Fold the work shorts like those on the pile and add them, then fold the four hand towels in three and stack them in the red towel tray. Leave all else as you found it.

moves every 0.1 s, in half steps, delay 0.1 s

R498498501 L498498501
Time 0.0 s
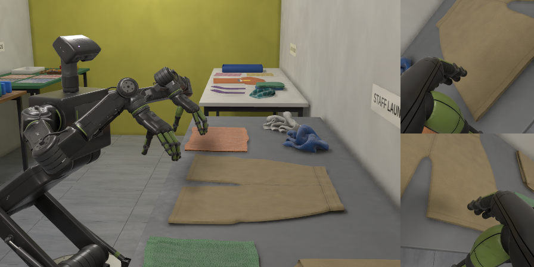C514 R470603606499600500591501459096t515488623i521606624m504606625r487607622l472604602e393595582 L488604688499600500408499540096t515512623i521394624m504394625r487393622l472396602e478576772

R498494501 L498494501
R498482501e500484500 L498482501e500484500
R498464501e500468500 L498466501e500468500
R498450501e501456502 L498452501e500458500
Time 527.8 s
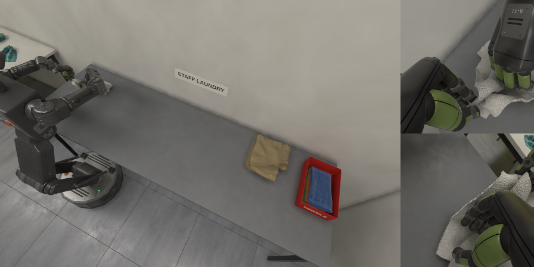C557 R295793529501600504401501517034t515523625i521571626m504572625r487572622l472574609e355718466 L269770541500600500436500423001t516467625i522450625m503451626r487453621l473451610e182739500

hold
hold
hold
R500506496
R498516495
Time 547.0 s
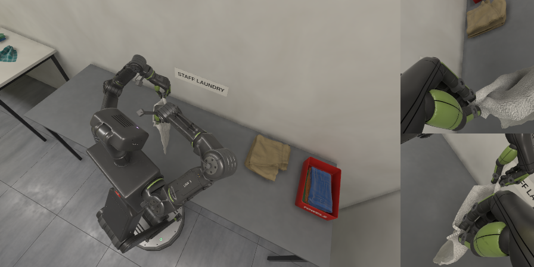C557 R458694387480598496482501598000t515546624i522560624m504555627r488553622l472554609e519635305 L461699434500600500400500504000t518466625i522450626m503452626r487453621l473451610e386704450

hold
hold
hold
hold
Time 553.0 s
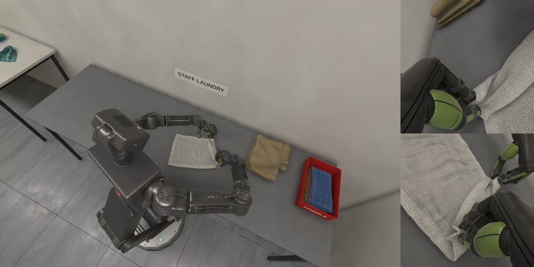C557 R549797380497600499457500590000t515546624i522560624m504555627r488553622l472554609e551713295 L537798430506600506400506504000t518466625i522450626m503452626r487453621l473451610e434744423

hold
R498498499499498497500
L497498501
hold
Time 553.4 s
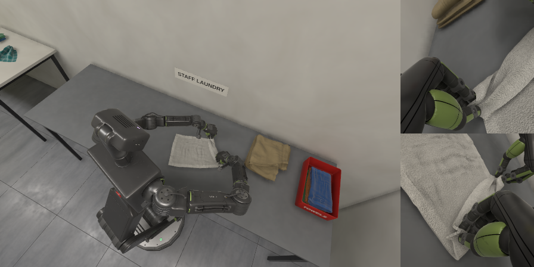C557 R550798380500600500453500588000t515546624i522560624m504555627r488553622l472554609e551712296 L537797430507599508400507504000t518466625i522450626m503452626r487453621l473451610e434744423

hold
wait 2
L496498504
hold
hold
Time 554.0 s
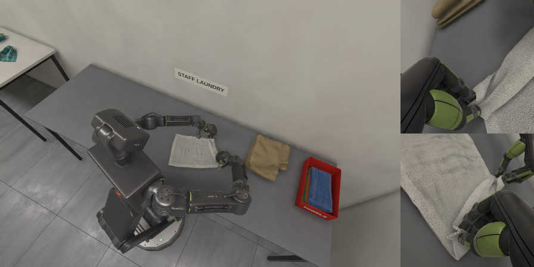C557 R550798380500600500453500588000t515546624i522560624m504555627r488553622l472554609e551712296 L537798431507599508400507504000t518466625i522449626m503452626r487453621l473451610e434744424

L496496500
hold
Rt504527486i499489496m501488494r500501500l500501500 Lt501466485i497518492m501509495r500499501l499499500
Rt502510495i499498499m500499497r499509501l499508501 Lt499481492i499504497m500496498r500491501l498492501
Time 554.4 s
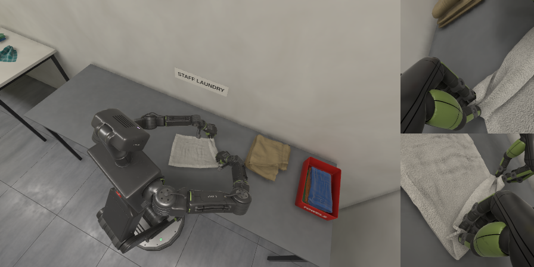C557 R550798380500600500453500588000t515546624i522560624m504555627r488553622l472554609e551712296 L537797431507599508400507504000t518466625i522449626m503452626r487453621l473451610e434744424

Rt500484500i499510501m500511499r499517501l499515501 Lt498504499i499485501m500484500r499480502l498479501
Rt500474501i499515501m500523500r500520500l499518500 Lt497518500i500476500m502474500r500471501l499477500
Rt499469501i500515501m501520499r501513499l501517499 Lt497522500i499478498m501480499r501480500l502479499
R497498501t499481501i500508501m501512499r500509499l501511499 Lt499516500i499485498m501487499r501490498
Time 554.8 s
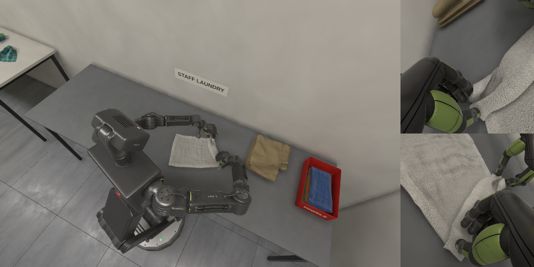C557 R550798380500600500453500588035t515524624i521574625m504574626r488572622l471573610e551712296 L537797431507599508400507504034t515478625i522428626m504429626r487426623l471427610e434744424

Rt500493500i500502500m500502499 Lt500505499i499495499m501494499r501497499
Rr500503500 Lr500498499
Lt500499500m500499500
hold
hold
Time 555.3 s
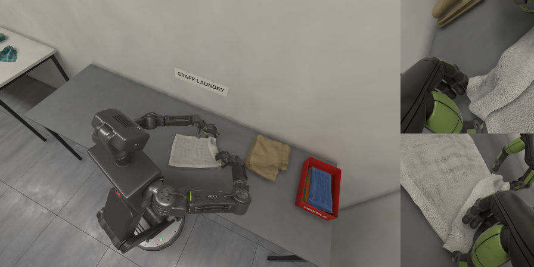C557 R550798380500600500453500588044t515517624i521576625m504576625r488577622l472579609e551712296 L537797431507599508400507504044t515483624i521423625m504424625r488423621l473422610e434744424

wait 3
R498496499
R498492499 L498492499
R496486500 L498486499
R496480500 L497480501
R496472498500498500500 L497474501
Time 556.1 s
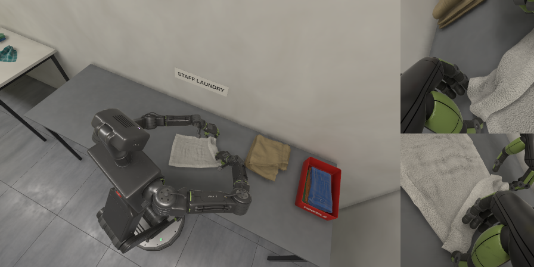C557 R550796380500600500453500588044t515517624i521576625m504576625r488577622l472579609e551711295 L537796430507599508400507504044t515483624i521423625m504424625r488423621l473422610e434744424

R496462498500494500500 L497464501
R496456498500490500500 L498458499
R495458497500486500500 L496462498
R491462495500484500500 L492468498497502501500
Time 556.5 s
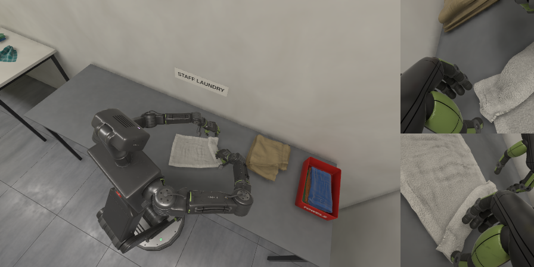C557 R549789380500600500448500586044t515517624i521576625m504576625r488577622l472579609e551708294 L537789431507599508400507504044t515483624i521423625m504424625r488423621l473422610e434742426

R482468495500480500500 L487472500e495484515
R468474497500476500500 L478474500497502501500e487486518
R445476497500472500500 L467478499496504503500e478496516
R428478497500468500500 L456480498496504504500
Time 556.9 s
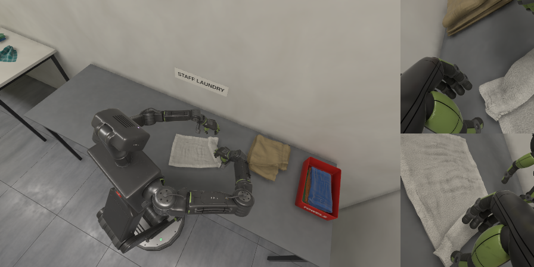C557 R545783379500600500435500576044t515517624i521576625m504576625r488577622l472579609e552706294 L534783431507600506400506505044t515483624i521423625m504424625r488423621l473422610e430740430

R414480497500466500500e501488521 L447484498497504505500
R405484497498466499500 L443486498498504504500
R407490498498466499500 L443492498496504503500
R414498497500466500500 L447496498496504503500
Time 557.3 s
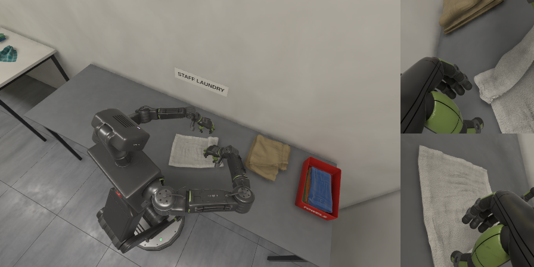C557 R526779378500600500418500557044t515517624i521576625m504576625r488577622l472579609e552704298 L523780430504600504400504508044t515483624i521423625m504424625r488423621l473422610e420740434

R421502496500468500500 L450502497496504504500
R426504496500470500500 L453504496496504503500
R432504497500472500500e494504538 L455506495
R438506498500476500500e494502539 L460506495499502502500
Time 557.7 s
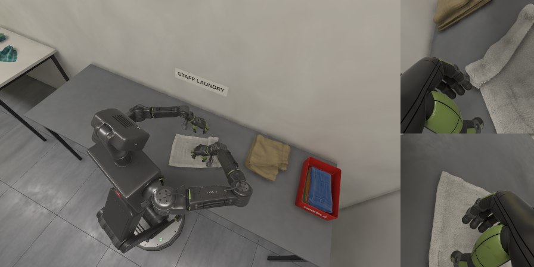C557 R510780378501600500407500536044t515517624i521576625m504576625r488577622l472579609e551705306 L512781429502600501401502511044t515483624i521423625m504424625r488423621l473422610e411741436

R447508498500478500500e494504535 L464506495498502504500
R452508498499480502500 L466510496498502504500
R456506498500482500500 L470506496499502502500
R465508498500486500500 L477506497
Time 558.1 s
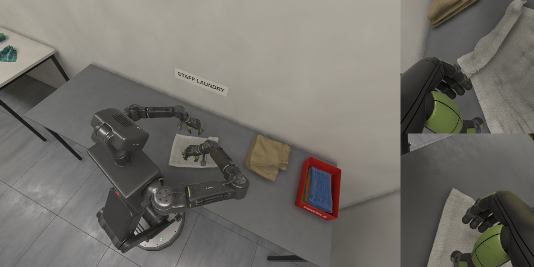C557 R500781378500600500402500522044t515517624i521576625m504576625r488577622l472579609e550706311 L505782429501600501401501512044t515483624i521423625m504424625r488423621l473422610e406742437

R481504497 L487502498
L496500498
R499498497
hold
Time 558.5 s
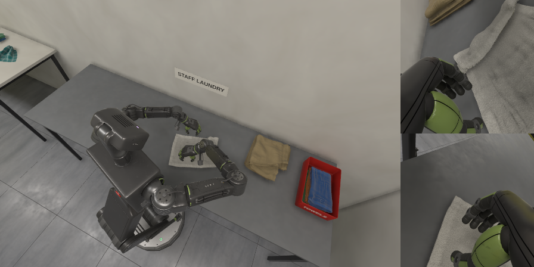C557 R495783378500600500401500516044t515517624i521576625m504576625r488577622l472579609e549707314 L502784429500600500401500513044t515483624i521423625m504424625r488423621l473422610e403742437

hold
hold
R498498499 L499498497
hold
R500498500
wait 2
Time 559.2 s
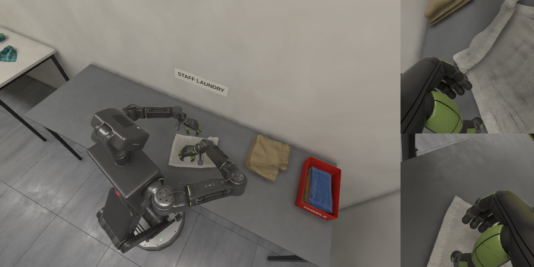C557 R495783378500600500401500516044t515517624i521576625m504576625r488577622l472579609e549707314 L502784428500600500401500513044t515483624i521423625m504424625r488423621l473422610e404742437

R500514500 L502512501
R502534501 L503528504
R501554503e493532510 L503550504
R501566503501500498500e490534515 L503562504498500499500
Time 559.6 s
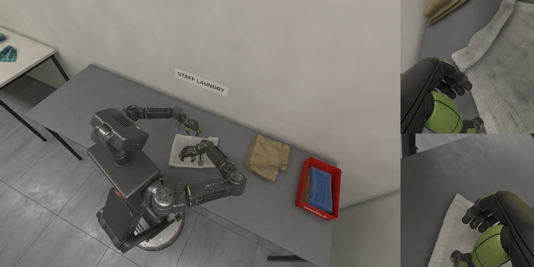C557 R495788378500600500401500516044t515517624i521576625m504576625r488577622l472579609e548711316 L503788429500600500401500513044t515483624i521423625m504424625r488423621l473422610e404745436

R502558501e490534511 L502556501
R500540500e492526507 L500540500
R498520499e496512504 L498520499
hold
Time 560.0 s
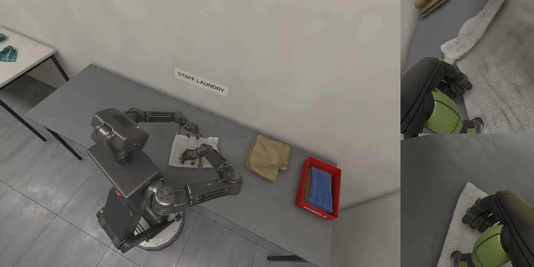C557 R496799379501600500401501516044t515517624i521576625m504576625r488577622l472579609e546716318 L504799430500600499401500513044t515483624i521423625m504424625r488423621l473422610e404748433

hold
hold
L500500500
R498502499 L500502500
R498504499 L499504497
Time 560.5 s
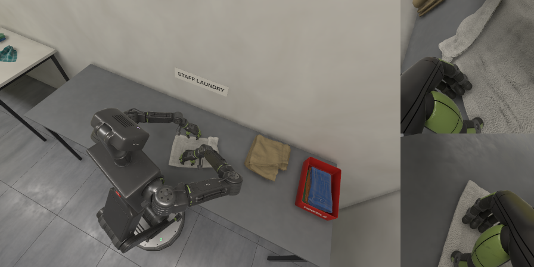C557 R496800379501600500401501516044t515517624i521576625m504576625r488577622l472579609e546716318 L504800430500600499401501513044t515483624i521423625m504424625r488423621l473422610e404748433

R499504497 L499504497
R499504497 L499504497
R501504498 L499504497
R500506500 L498504499
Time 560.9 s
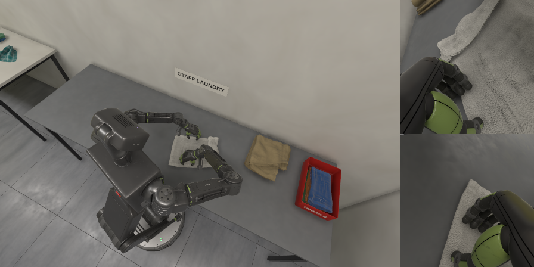C557 R496801379501600500401501516044t515517624i521576625m504576625r488577622l472579609e546717318 L504801430500600499401501513044t515483624i521423625m504424625r488423621l473422610e404748433

L498504499i501501501m500500501
hold
Rt499500500
hold
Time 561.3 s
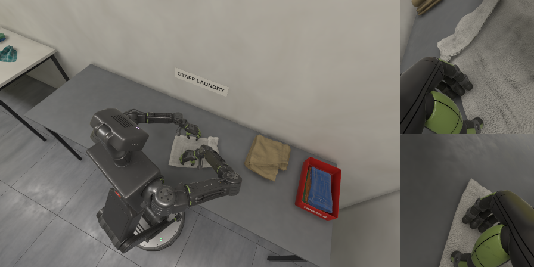C557 R496801379501600500401501516044t515517624i521576625m504576625r488577622l472579609e546718318 L504801430501600499401501513044t515483624i521424626m504424625r488423621l473422610e404748433

hold
Rt500505500i500496500m500495500r500495500l500496500 L498506499t500495500i500507499m500505500r500505500l500503500
hold
Ri500496500m500495500r500495500l500496500 Lm500505500
R499504497t500505500i500496500m500495500r500495500l500496500 Lt500496500i500504500m500505500r500505500l500503500
Ri500496500m500495500r500495500l500496500 Lt500496500i500504500m500505500l500503500
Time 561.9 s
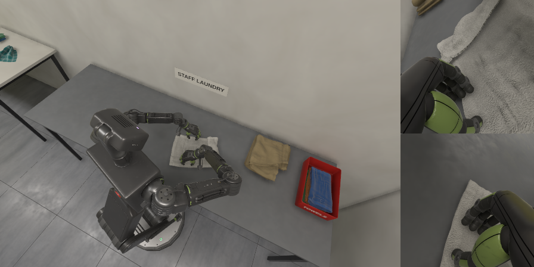C557 R496801379501600500401501516036t515521625i521572625m504571625r488571622l472574609e546718318 L504801430501600499401501513034t515480624i521431625m504430625r488429621l473425610e405748433

Rt500505500i500496500m500495500r500495500l500495500 Lt500496500m500505500r500505500l500503500
Rt500505500i500496500m500495500r500495500l500495500 Lt500495500i500504500m500505500r500505500l500503500
Rt500505500i500496500m500495500r500495500l500495500 Li500504500m500505500l500504500
Rt500506500i500496500m500495500r500495500l500494500 L497504496t501495500i500504500m500505500r500505500l500505500
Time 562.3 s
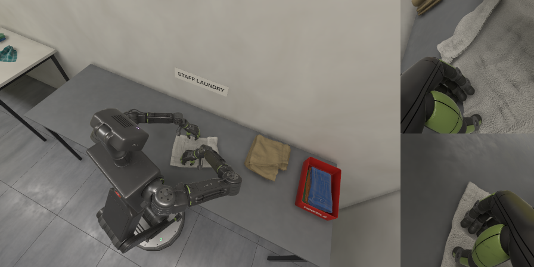C557 R496801379501600500401501516028t515524625i521568625m504566625r488565622l472569609e546717318 L504801430501600499401501513027t514477624i521434625m504436625r488434621l473429610e405748433

Rt500506499i500496500m500495500r500494500l500494500 Lt501495500i500504500m500505500r500505500l500505500
Rt500506499i500496500m500495500r500494500l500494500 Lt501495500i500504500m500505500l500506500
Rt500506499i500496500m500495500r500494500l500494500 L498506499t500495500i500504500m500505500r500505500l500506500
Rt500504500i500496500m500495500r500494500l501494500 Lt500495500i500505500m500505500r500505500l500506500
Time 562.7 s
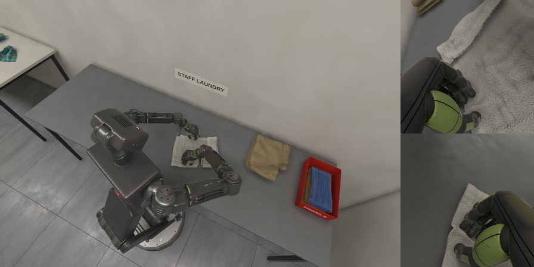C557 R496801379501600500401501516016t515530624i521562625m504559625r488557622l472560610e546717318 L504801430501600499401501513017t515473625i521440625m504442625r488440621l472436610e405748433

Rt500504500i500496500m500495500r500494500l501494500 Lt500494500i500505500m500505500r500505500l500506500
Rt500504500i500496500m500495500r500494500l500494500 L496504498t500494500i500505500m500505500r500505500l500506500
Rt500505500i500496500m500495500r500494500l500494500 Lt500494500i500505500m500505500r500505500l500506500
Rt500506500i500495500m500495500r500495500l500494500 Lt501493500i500506500m500505500r500505500l500506499
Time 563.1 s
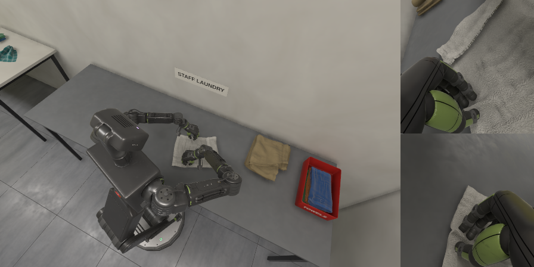C557 R496801379501600500401501516009t515532625i521558625m504554626r488550622l472553610e546717318 L504801429501600499401501513007t514468625i521444626m504447626r488446622l472444610e404748433

Rt500507500i500495500m500494500 L498506499t501492500i500506500m500505500r500505500l500506499
Rt500503500i500494500m500494500 Lt501496499i500507498m500505499r500505500l500506500
Rt501503499i500493499m500494499 Lt501488497i499506498m500503498
R501504498i500493499 Lt503475491i498512495m501507496
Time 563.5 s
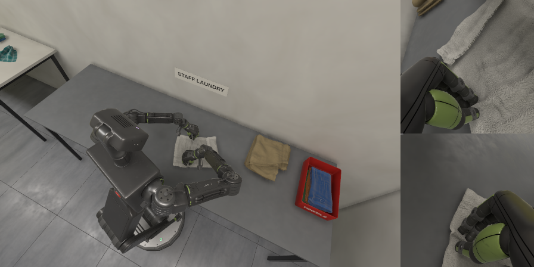C557 R496801379501600500401501516004t514532626i521553626m503550627r488547622l472549610e546717318 L504801429501600499401501513002t514468626i521451625m504450626r487452622l472451610e405748433

Ri500493499m501498499 L496506500t505463485i498516493m501510495
Rt502513497i500496498m501496498 Lt506461482i498518492m501510495
Rt503526492i499491496m501493497 L498504499m501510495
Rt505536485i498486493m501490494
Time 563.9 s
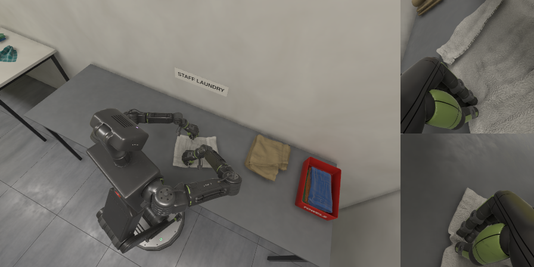C557 R496801379501600500401501516002t514533625i521551625m504549626r488547622l473549610e546717318 L504801430501600499401501513000t514465625i521451625m505451626r488453622l472451610e404748433

Rt505537483i498484492m501489494
Rt505537483i498483492
hold
R499504497m503488494
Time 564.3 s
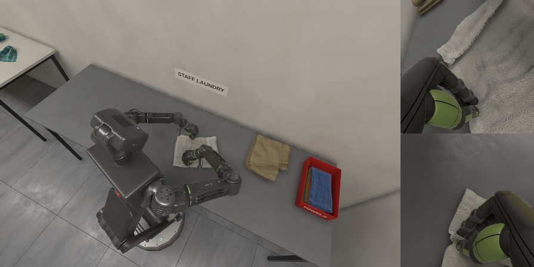C557 R496801379501600500401501516000t513535625i520551625m501550626r488547622l473549610e546717318 L504801430501600499401501513000t515465625i521451625m507451626r488453622l472451610e404748433

hold
R499502497
R499496497 L497498496
R499490497 L497492496
R499482497 L499484497
R498478499 L499478497
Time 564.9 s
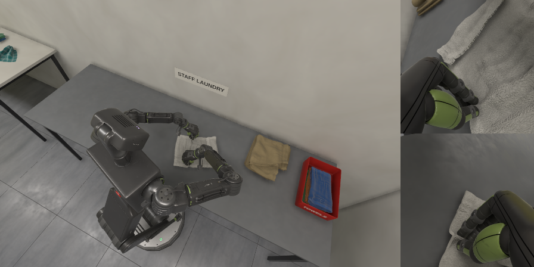C557 R496799379501600500401501516000t513535625i520551625m501550627r488547622l473549610e546716317 L504800430500600499401500513000t515465625i521451625m507451626r488453622l472451610e404748433

R498482499 L498478499
R499488497 L498486499
hold
hold
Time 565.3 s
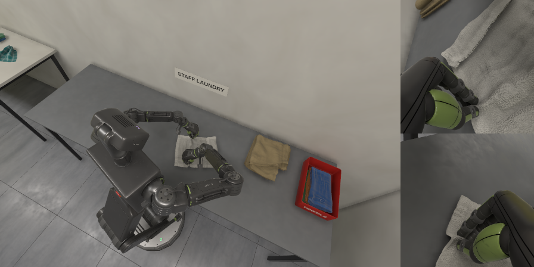C557 R496796379501600500401501516000t513535625i520551625m501550627r488547622l473549610e547715317 L504797430501600499401501513000t515465625i521451625m507451626r488453622l472451610e404747434

hold
R501488498 L501486498
R502476496 L502474496
R504470497 L504468496
R504468496 L506468496
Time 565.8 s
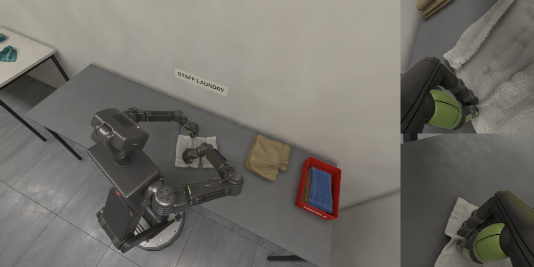C557 R496793378501600500401501516000t513535625i520551625m501550627r488547622l473549610e547713316 L504794429500600499401501513000t515465625i521451625m507451626r488453622l472451610e405746435

R506464496e506478492 L506462496
R506460496e505474494 L506458496
R506454496e505472494 L505452498
R505446498 L505446498
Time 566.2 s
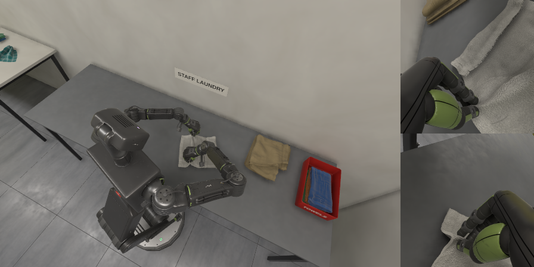C557 R498787378501600500401501516000t513535625i520551625m501550627r488547622l473549610e548709314 L505787429500600499401500513000t515465625i521451625m507451626r488453622l472451610e406744436

R503440499 L503438499
R502434501 L502432501
R501426503 L503424504
R501418503e502456496 L502418505502500501500e512482508
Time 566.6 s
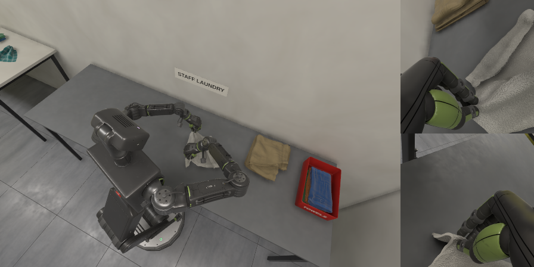C557 R499772378501600500401501516000t513536625i520551625m501550627r488547622l473549610e550701312 L507772429500600499401501513000t515465625i521451625m507451626r488453622l472451610e409737439

R500410504501500498500e500450500 L500410504e521458517
R501404507e497452501 L501404507
R499402511e496458504 L499398511
R498400513e493458510 L498398513
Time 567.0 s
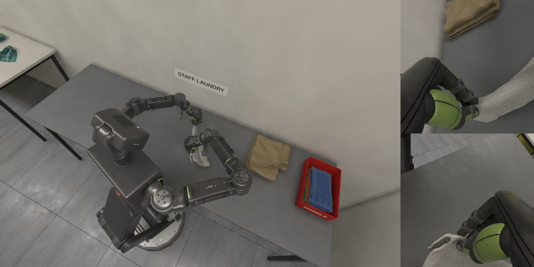C557 R500752380502600501401501516000t513536625i520551625m501550627r488547622l473549610e550690311 L507752432500600500401500513000t515465625i521451625m507451626r488453622l472451610e413728443

R497402514500498500500e491454509 L496402516
R496406516e488456514 L495404518502498501500
R490410524502500501500e486462524 L490408524503498499500
R481412533503500499500e481462533 L481410533503498499500
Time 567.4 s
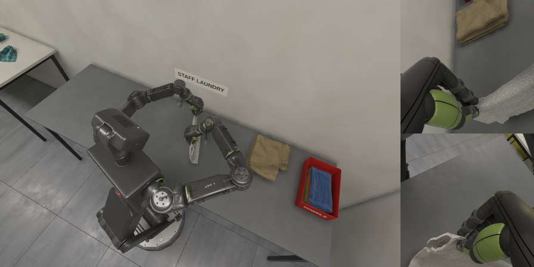C557 R499734384501600501401501516000t513536625i520551625m501550627r488547622l473549610e548683313 L507734435500600501401500512000t515465625i521451625m507451626r488453622l472451610e416719445

R469420543503498499500e475466550 L467420544504498500500
R460428552e468466558 L456426552504498500500
R459442555503498499500e466470559 L454440555503496499500
R461456554504500500500e466478554 L457454554503498499500
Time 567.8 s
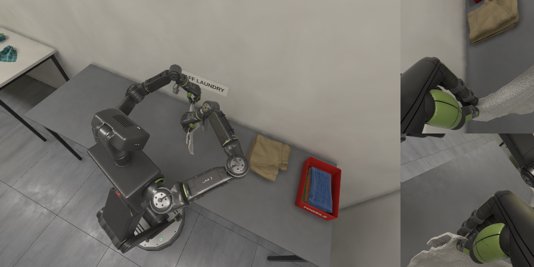C557 R494716393501600503401501515000t513536625i520551625m501550627r488547622l473549610e543674322 L501716445500600503401500511000t515465625i521451625m507451626r488453622l472451610e415709447

R466468550504500500500e468486551 L463466551504498500500
R472474546504498500500e468492549 L469474547
R476478544e469494545 L471476544504498500500
R477484540e469496538 L473482540504496500500
